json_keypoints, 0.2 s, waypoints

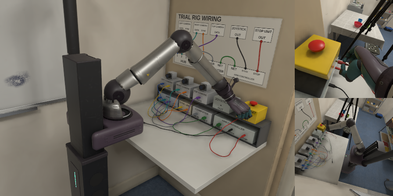R 666 -291 155, 42 -3 -91, -7 -100 1, 1, tips 18 34 107, 19 54 108, 7 46 62, -10 44 55, -22 42 50. Base. Camera -447 -806 683, 60 71 -36, 77 -64 4
{"arm": {"points": [616.1, -286.9, 263.9, 666.7, -280.5, 154.7, 665.3, -301.4, 154.9], "thumb": [18.3, 34.0, 106.7], "index": [18.7, 54.3, 108.5], "middle": [6.6, 45.6, 62.3], "ring": [-9.9, 43.6, 54.8], "little": [-22.0, 42.4, 50.1]}, "base": [0.0, 0.0, 0.000]}

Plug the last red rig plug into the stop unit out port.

{"arm": {"points": [619.8, -286.6, 263.9, 670.8, -280.0, 155.0, 669.6, -300.0, 155.1], "thumb": [19.7, 51.0, 96.5], "index": [23.2, 36.3, 95.3], "middle": [6.6, 45.6, 62.5], "ring": [-10.3, 43.3, 55.0], "little": [-22.5, 42.4, 49.5]}, "base": [-0.1, 0.0, 0.000]}
